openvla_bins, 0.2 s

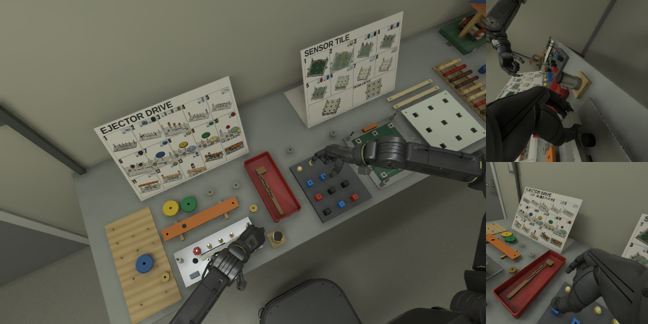R 236 21 844, -40 63 66, -61 -73 32, 31, tips 13 10 105, 12 70 105, 5 37 62, -8 34 55, -18 33 50. L 27 237 886, -12 5 99, -86 49 -13, 20, tips 11 -23 104, 20 -55 105, 6 -56 105, -9 -36 47, -18 -35 43. Base. Camera 940, 0 -41 -91

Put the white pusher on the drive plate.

128 128 128 128 128 128 101 128 128 128 128 128 128 128 128 128 128 128 128 128 128 128 128 128 128 128 133 141 18 129 129 128 128 128 128 128 128 128 128 128 128 128 128 128 128 128 128
